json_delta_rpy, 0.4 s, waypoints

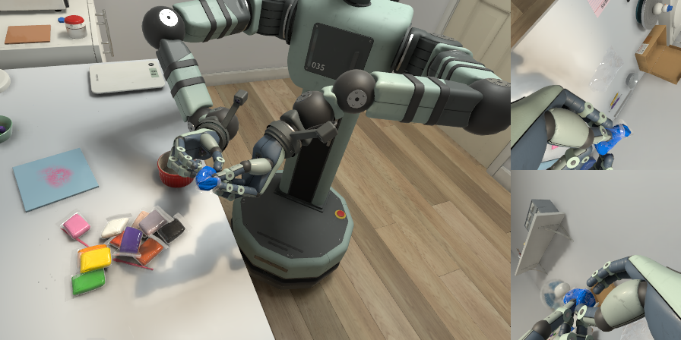R 633 -81 261, 66 74 16, 69 -68 25, 25, tips 13 22 104, 20 60 105, 5 60 104, -8 34 55. L 647 -50 257, 80 -56 23, -34 -11 93, 0, tips 10 -32 105, 20 -39 105, 6 -44 106, -8 -37 47. Camera 950 95 623, -68 -21 -70, -40 91 11

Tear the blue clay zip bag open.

{"right": {"position": {"x": 2.6, "y": 4.4, "z": 0.6}, "rotation": {"roll": -0.1, "pitch": 0.0, "yaw": 0.0}, "grip": 0.39, "thumb": {"thumb_x": -1.0, "thumb_y": -5.0, "thumb_z": 1.0}, "index": {"index_x": 0.0, "index_y": 1.0, "index_z": 1.0}, "middle": {"middle_x": 0.0, "middle_y": 1.0, "middle_z": 1.0}, "ring": {"ring_x": 0.0, "ring_y": 0.0, "ring_z": 0.2}}, "left": {"position": {"x": 0.6, "y": 0.2, "z": -0.2}, "rotation": {"roll": 0.0, "pitch": 0.1, "yaw": 0.2}, "thumb": {"thumb_x": 7.4, "thumb_y": -39.7, "thumb_z": -23.6}, "index": {"index_x": -6.6, "index_y": 17.0, "index_z": -9.5}, "middle": {"middle_x": -2.8, "middle_y": 19.5, "middle_z": -12.7}, "ring": {"ring_x": 0.0, "ring_y": 0.0, "ring_z": -0.1}}}
